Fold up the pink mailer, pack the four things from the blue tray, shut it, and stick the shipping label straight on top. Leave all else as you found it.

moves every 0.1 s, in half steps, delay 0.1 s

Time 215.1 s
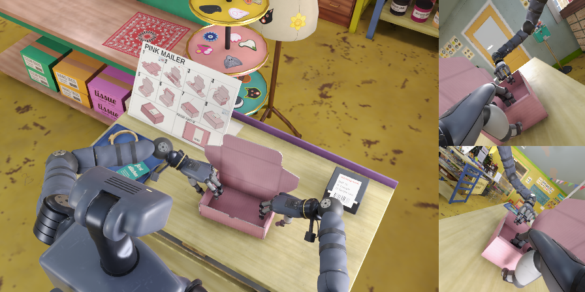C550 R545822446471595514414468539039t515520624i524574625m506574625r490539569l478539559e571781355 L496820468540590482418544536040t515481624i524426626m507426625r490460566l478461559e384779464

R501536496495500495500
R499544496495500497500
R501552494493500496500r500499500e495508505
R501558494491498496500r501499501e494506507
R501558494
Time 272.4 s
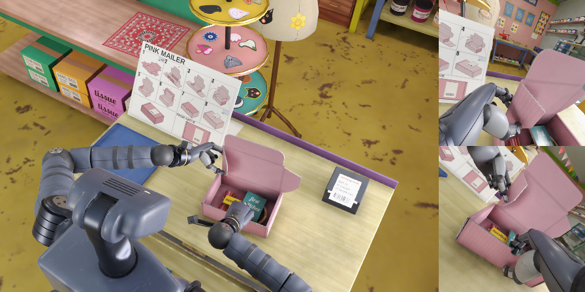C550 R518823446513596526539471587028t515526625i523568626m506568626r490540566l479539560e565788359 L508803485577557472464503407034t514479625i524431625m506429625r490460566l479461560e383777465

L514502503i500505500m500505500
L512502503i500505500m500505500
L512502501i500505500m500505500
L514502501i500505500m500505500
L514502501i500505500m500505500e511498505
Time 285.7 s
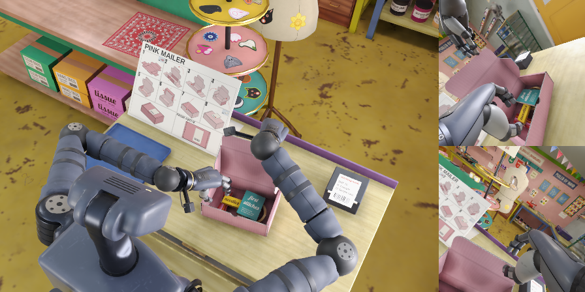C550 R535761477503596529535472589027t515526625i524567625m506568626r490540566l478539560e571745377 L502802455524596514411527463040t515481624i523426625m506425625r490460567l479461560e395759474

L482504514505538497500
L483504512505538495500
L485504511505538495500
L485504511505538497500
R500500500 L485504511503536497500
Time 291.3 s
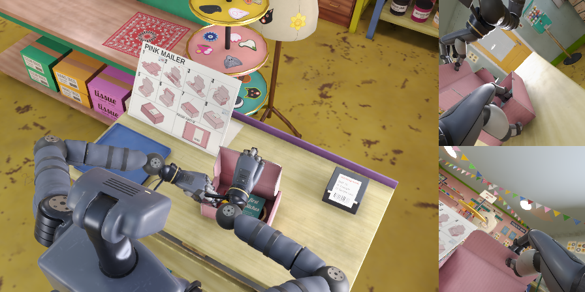C550 R527772468532547582518412543000t515541624i524554625m506553626r490543556l478542551e571771368 L494823462547588499418544537040t515481624i523426625m506425625r491460566l479461560e379766468

R498544493534500486500
R499550498532500487500t505531483i496481491m499480488e480540497
R500556502530500487500e478536505
R504558509528500488500e475534508 Lr499501502
R507556514523500489500
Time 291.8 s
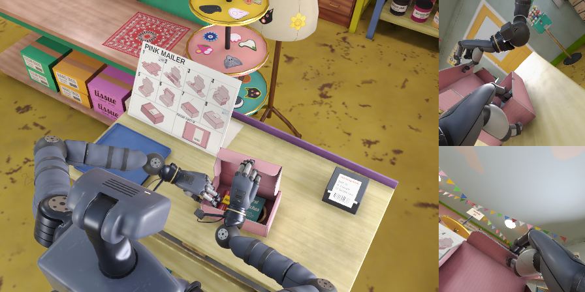C550 R525778465536512592505401512000t514542623i521554625m506554626r490543556l478542551e566782365 L494823462547588499418544537040t515481624i523426625m506425625r490460566l479461560e379766468

R508550516516500494500
R508542518509500496500
R506534516
hold
Rt506534482m499481490 Lr501501501
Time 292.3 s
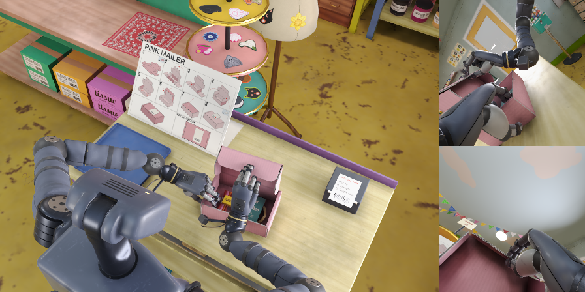C550 R526785467536493593497400493000t514541624i520554625m506555625r490543556l478542551e561787368 L494823462547588499418544537040t515481624i523426625m506425625r490460566l478461560e379766468

hold
R504522507489502503500t504526487i500485493m499485492 Lt500504500i500496500m500496500
R503514497482500506500t501509497i500495498m500495498 Lt500513500i500487500m500487500
R501504488473498510500t500499500i499500500m501500500 L500520498t500520500i500480500m500480500r500502502
R502494490466500512500t500498500i499501500m501502500 L498502501496502507500t500525499i500475499m500475500
R505486497464502514500t500497500i499502500m500503500e527472484 L495478503499500512500t500520498i500481499m500480500e506452516
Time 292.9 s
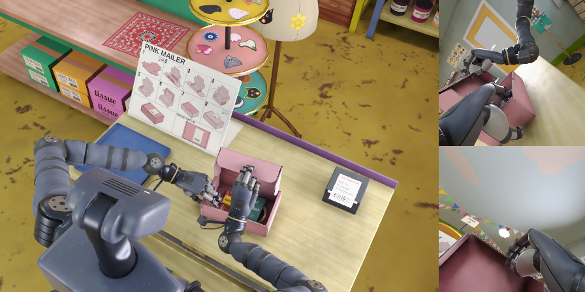C550 R525784465535505594501400504002t514539624i520556626m506556626r490543556l478542551e565785364 L494823462546589498418544537071t515496625i523409626m506410625r490460566l479461560e379765468

R505482503461502515500t500496500i499503500m500504500 L493440502503498513500e503420519
R503478505461500515500t500488500i500511499m500511499r500498504l501498502 L488412499502498515500r500499499e500400516
R503480503464500514500t501481500i502517498m500517498r500499504l500499502 L476418488497494522500e498400510
R503482505466500512500t501482500i502518498m500521498r500498507l501498505 L467436484489488528500r500498499
R504486509466500512500i503519497m501512499r500500504l500500504 L461454490487484528500
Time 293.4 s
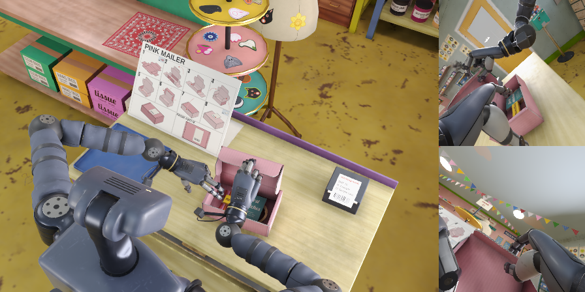C550 R526781465533537587513407534025t514528624i520568625m506568625r490542559l478540553e569778363 L491808462534594499412532535096t515512623i523394624m506394625r490461567l479461560e379745472

R503490511468500513500i503507500m501503501l500499503 L457466500490480524500
R502494509472500512500i502499501r500500502l500500502 L452478509495476521500
R502498507475500510500i501494502m500497501r500500502 L448486518499472520500
R503502505478500507500r500500502l501500502 L449488524501470519500
R501504502482500506500r500500502 L453490530502470517500e472478481
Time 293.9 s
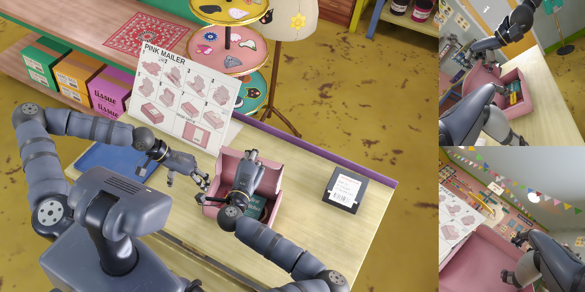C550 R527779467527563573522422559048t515516624i524580625m507578625r490541564l478540557e572771366 L477799463513599497402513514096t515512623i523395624m506394625r490460566l479461560e372733468

R500506500489500503500e502486507 L476494531501470515500e494480492
R497510495r500499501l500500501 L500496533499470514500
R497512489i500499500r500499501 L512498536497470514500
R496510483i500498500 L512500536497470512500
R491510477 L510498533497472512500
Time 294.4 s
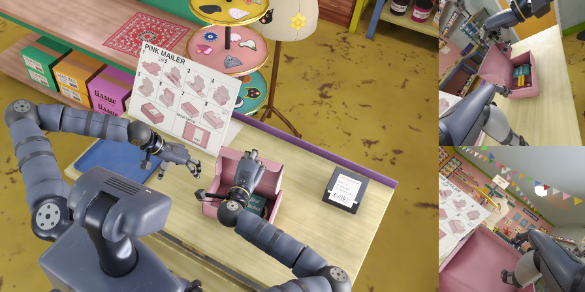C550 R526781466526570567524428565047t515516624i524578625m506578625r490540566l478539559e572769367 L472798472499600498402498483096t515512623i523395624m506394625r490460566l479461560e373727468

R490512473i499498500 L508498533497472512500
R489514470 L510498535497470512500
R489516468i499498500m500498500 L512498534497470512500
R489520468i500497500e501510486 L510498533497472512500
R488522466e501510486 L508498533497474512500
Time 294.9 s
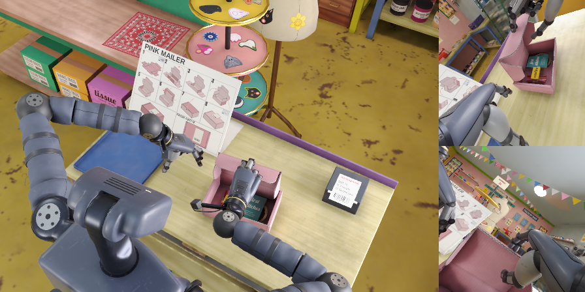C550 R523783459526569567524428565047t515516624i523578625m506578625r490540566l478539559e572771364 L474797481490599494410488459096t515512623i523395624m506394625r490460566l479461560e380724470

R488526464e499514485 L505500520498484508500
R488530464
R488532466m499497499 L500500500
R487534468
R489536470
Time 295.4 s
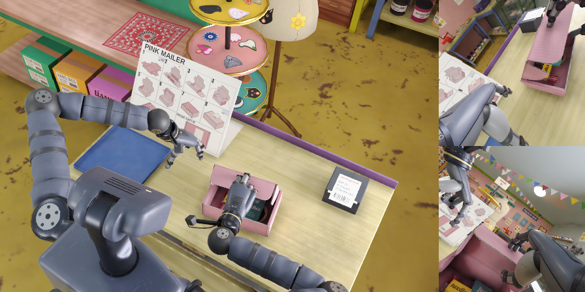C550 R520789450526569567524428565046t515516624i524577626m506578625r490540566l478539559e572775360 L475797485485598490416482449096t515512623i523395624m506394625r490460566l479461560e385722471

R491540471
R491544471e497520481
R492544475m500498500e496518484
R495528486
R499512496i500499499m501500500
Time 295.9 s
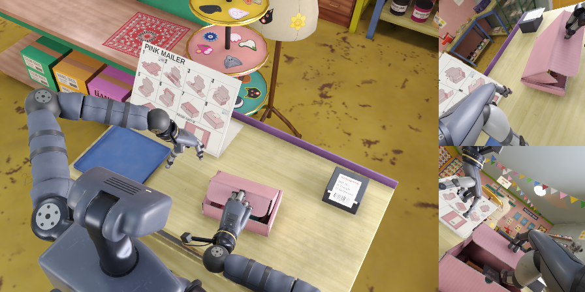C550 R517799442526569567524428565045t515516624i524577626m506576625r490540566l478539559e571781355 L475797485485598491416483449096t515512623i523395624m506394625r490460566l479461560e384722471

Rm501502500
hold
Ri500501501m500501501
hold
L500498498
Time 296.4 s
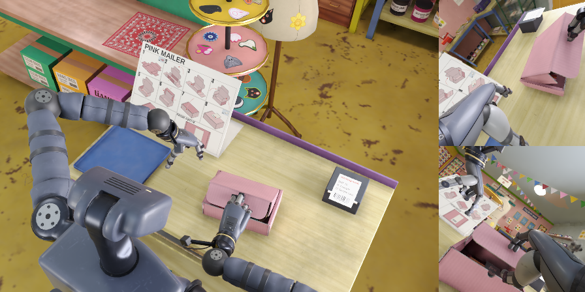C550 R517800441526569567524428565046t515516624i524576625m507578625r490540566l478539559e571782355 L475797485485598491416482449096t515512623i523395624m506394625r490460566l479461560e384722471

L499498498
hold
hold
Rm500498500
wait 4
Rm500498499
hold
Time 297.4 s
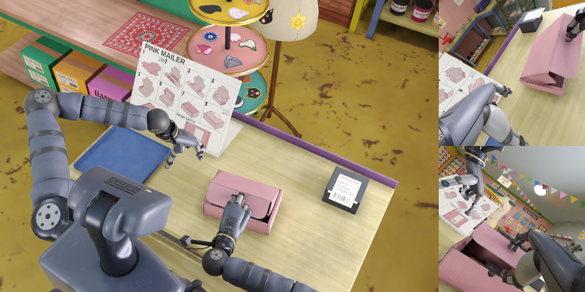C550 R517800441526569567524428565046t515516624i524577626m506578626r490540566l478539559e571782355 L475796485485598491416483449096t515512623i523395624m506394625r490460566l479461560e384722471

hold
hold
Rm500501500
Ri500499499 L521500507499500504500
L561500519493500513500e586486517
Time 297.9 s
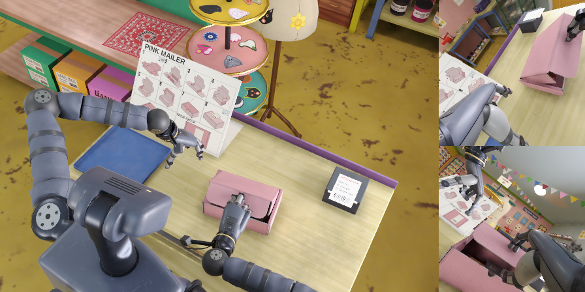C550 R517800441526569567524428565046t515516624i524578626m506576625r490540566l478539559e571782355 L475796485485598491416482449096t515512623i523395624m506394625r490460566l479461560e384722471

L596500530489502520500e631488520
Rm500500501 L608500531488502522500e647496512
L606502520488502522500
Ri500500501 L605504501488502522500
Rm500498500 L601508482486502521500
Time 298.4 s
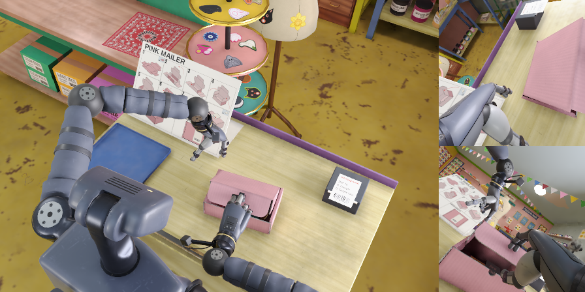C550 R517801441526570567524428565047t515516624i524577625m506579626r490540566l478539559e571782355 L498796490469593482420464452096t515512623i523395624m506394625r490460566l479461560e416721474

R500500500 L599512465489502520500
Rm500498500 L586528460491502518500e622538456
Rm500498500 L563556462493502513500e594548462
L535560467496502507500e556540475
L508534475
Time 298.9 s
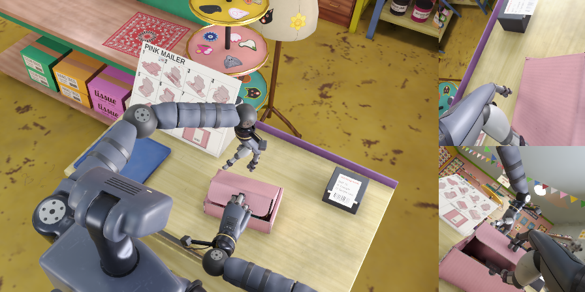C550 R517800441526570567524428565046t515516624i524577626m507578626r490540566l478539559e571782355 L521803481452583473427445459096t515512623i523395624m506394625r490460566l479461560e451732465

R498500500 L494508482
R497502495502500500500m500499499
R499506489504500499500
R498514483504500499500 Li501502501
R497520487504500499500
